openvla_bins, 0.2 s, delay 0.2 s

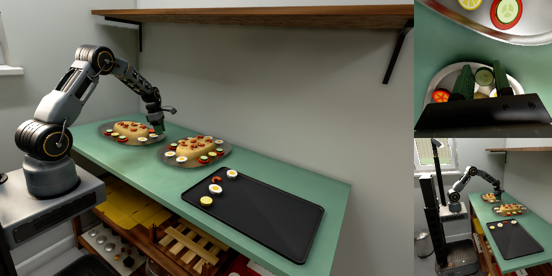R -241 -37 1173, 18 92 35, -7 36 -93, 34. Base. Camera 495, 8 -92 -38

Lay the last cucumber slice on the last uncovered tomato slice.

112 113 160 129 122 126 89 128 128 128
